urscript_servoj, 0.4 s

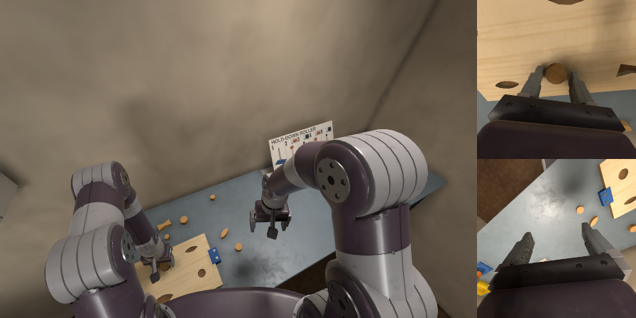R joints -15 6 18 126 0 30 15, 330 -117 248, 0 0 -100, 0 100 0, 94. L joints 20 35 43 110 0 -7 -14, 299 276 37, 0 0 -100, -10 99 0, 52. Torso joints 829. Base. Camera 25 -3 859, 72 -3 -69, -5 -100 0
servoj([-0.2604, 0.1122, 0.3119, 2.2009, 0.0001, 0.5177, 0.2604]) # right
rq_move(0) # right
servoj([0.3492, 0.6022, 0.7486, 1.9130, 0.0006, -0.1207, -0.2460]) # left
rq_move(115) # left
set_torso([0.829])
set_base([0.000, 0.000, 0.0000])

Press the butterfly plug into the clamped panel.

servoj([-0.2606, 0.0997, 0.3368, 2.1844, 0.0000, 0.5221, 0.2606]) # right
servoj([0.3407, 0.4983, 0.6068, 1.9854, 0.0136, 0.0523, -0.1710]) # left
rq_move(37) # left
set_base([0.000, 0.000, -0.0001])
